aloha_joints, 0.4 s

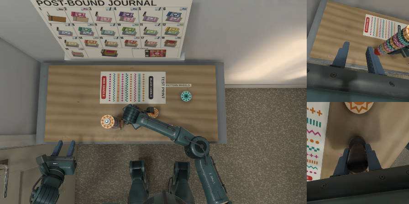R joints 83 -14 -78 54 76 -97 -55, 479 131 57, 0 -1 -100, -85 -53 1, 31. L joints 96 97 -52 132 93 -85 -144, 368 373 302, 72 -2 -69, -3 -100 0, 37. Torso joints 253. Base. Camera 411 47 1185, 13 -1 -99, -1 -100 1
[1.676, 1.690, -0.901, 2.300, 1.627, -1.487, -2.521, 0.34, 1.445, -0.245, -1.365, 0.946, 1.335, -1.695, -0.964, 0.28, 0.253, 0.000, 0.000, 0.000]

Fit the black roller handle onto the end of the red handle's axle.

[1.678, 1.682, -0.894, 2.296, 1.629, -1.497, -2.521, 0.34, 1.450, -0.245, -1.362, 0.947, 1.337, -1.699, -0.964, 0.00, 0.253, 0.000, 0.000, 0.000]
